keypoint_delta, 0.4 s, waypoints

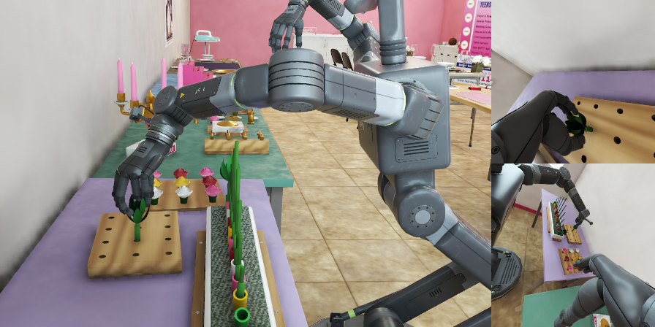R 145 105 1585, 0 100 0, -53 0 -85, 96, tips 15 -12 123, 21 106 124, 4 106 125, -13 107 122, -28 104 102. L -218 388 954, 0 100 0, 58 0 81, 38, tips 15 -17 124, 23 -70 125, 7 -70 125, -10 -40 61, -21 -39 56. Base. Camera 501, 1 29 96, 100 -3 0

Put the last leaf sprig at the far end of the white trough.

R500500500500500500500500500 L504448492490500491508501516t500493499i500503500m500503499r500499499l500499499 B500500500
